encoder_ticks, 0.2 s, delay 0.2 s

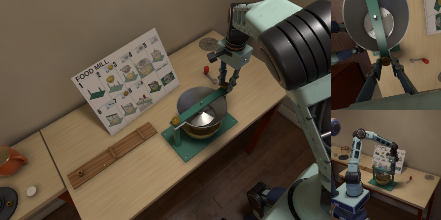R joints -24 34 -56 105 33 59 45, 475 -150 206, 0 0 -100, 100 -1 0, 28. Torso joints 375. Base. Camera 164 343 850, 48 -31 -82, -64 -76 -8
1775,2431,1405,3239,2420,2725,2562,28,375,0,0,2048

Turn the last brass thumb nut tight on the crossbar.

1707,2509,1284,3239,2521,2780,3071,0,375,0,0,2048
